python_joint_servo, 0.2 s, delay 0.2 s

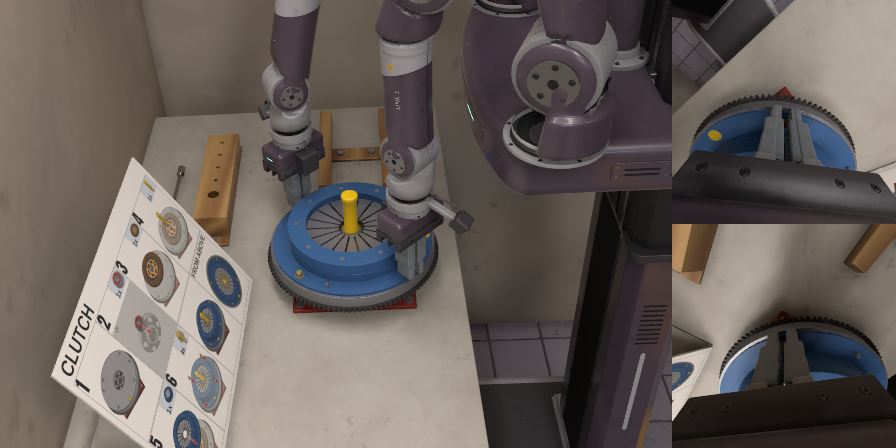R joints -18 49 37 81 0 13 -114, 419 -73 88, 0 0 -100, -74 -67 0, 9. L joints -24 6 94 81 -16 -2 -7, 239 107 87, 0 -1 -100, 74 68 -1, 9. Torso joints 864. Base. Camera 298 1097 1023, 4 -76 -65, -100 0 -6
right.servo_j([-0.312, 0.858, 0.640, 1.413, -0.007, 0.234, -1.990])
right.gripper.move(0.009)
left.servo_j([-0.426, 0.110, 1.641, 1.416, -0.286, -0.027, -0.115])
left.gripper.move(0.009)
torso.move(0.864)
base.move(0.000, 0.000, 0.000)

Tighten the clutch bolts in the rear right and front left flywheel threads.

right.servo_j([-0.309, 0.854, 0.646, 1.416, 0.004, 0.230, -1.747])
right.gripper.move(0.024)
left.servo_j([-0.410, 0.105, 1.647, 1.407, -0.415, -0.022, -0.263])
left.gripper.move(0.024)
